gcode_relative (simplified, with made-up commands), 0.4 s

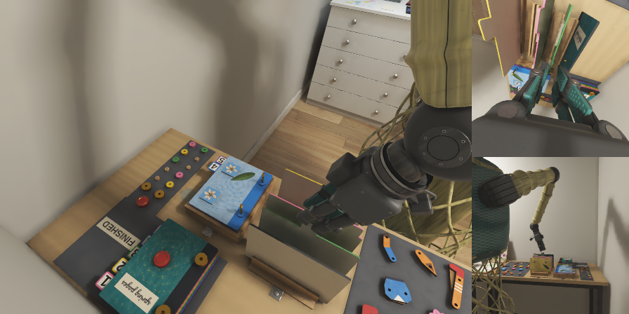R 608 81 1008, 18 -29 -94, 83 56 -1, 19. Base. Camera 834 220 1375, -31 -62 -72, -91 42 3

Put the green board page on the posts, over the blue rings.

G91 G1 X-2.7 Y2.1 Z-45.4 A-0.2 B0.1 C0.0 S19.0
